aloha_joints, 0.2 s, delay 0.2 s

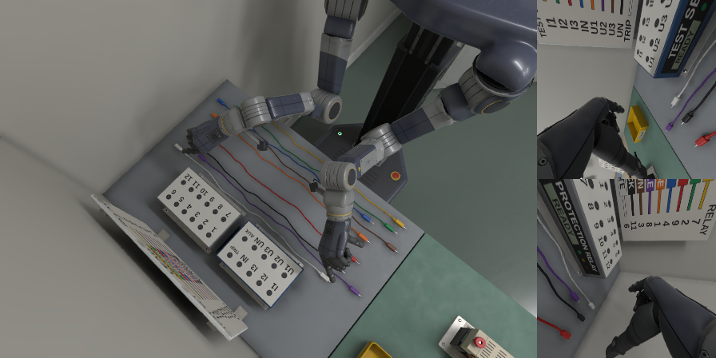R joints -25 43 29 89 -51 -75 -35, 596 -316 161, 1 -73 -68, 100 2 0, 72, tips 15 -12 123, 16 105 124, 6 44 74, -10 40 66, -21 39 60. L joints -35 44 26 86 -62 -81 -23, 585 228 162, -2 73 -68, -100 -2 0, 72, tips 15 12 123, 16 -106 124, 6 -43 74, -10 -40 66, -22 -39 60. Torso joints 615. Base. Camera 765 182 1082, -22 -26 -94, -68 73 -5
[-0.619, 0.775, 0.461, 1.497, -1.073, -1.420, -0.395, 0.75, 0.015, 0.012, 0.123, 0.016, -0.106, 0.124, 0.006, -0.043, 0.074, -0.010, -0.040, 0.066, -0.022, -0.039, 0.060, -0.432, 0.751, 0.505, 1.554, -0.888, -1.300, -0.607, 0.75, 0.015, -0.012, 0.123, 0.016, 0.105, 0.124, 0.006, 0.044, 0.074, -0.010, 0.040, 0.066, -0.021, 0.039, 0.060, 0.615, 0.000, 0.000, 0.000]

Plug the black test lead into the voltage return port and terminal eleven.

[-0.626, 0.741, 0.464, 1.487, -1.068, -1.400, -0.357, 0.60, 0.015, 0.000, 0.124, 0.016, -0.095, 0.125, 0.006, -0.043, 0.074, -0.010, -0.040, 0.066, -0.021, -0.039, 0.061, -0.399, 0.719, 0.522, 1.556, -0.849, -1.259, -0.623, 0.60, 0.015, 0.000, 0.124, 0.016, 0.094, 0.125, 0.006, 0.043, 0.074, -0.010, 0.040, 0.066, -0.021, 0.039, 0.060, 0.615, 0.000, 0.000, 0.000]
